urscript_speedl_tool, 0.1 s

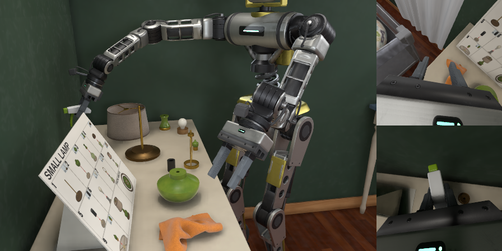R -423 358 1139, -49 84 -25, -45 0 89, 25. L 69 345 610, -53 73 -42, -62 0 78, 50. Base. Camera 570, -1 34 94, 100 2 0

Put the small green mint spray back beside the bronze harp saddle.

speedl(in_tool([0.000, 0.000, 0.000, 0.00, 0.00, 0.00]), a=5) # right
rq_move(129) # right
speedl(in_tool([0.000, 0.000, 0.000, 0.00, 0.00, 0.00]), a=5) # left
rq_move(138) # left
set_base([0.000, 0.000, 0.00])
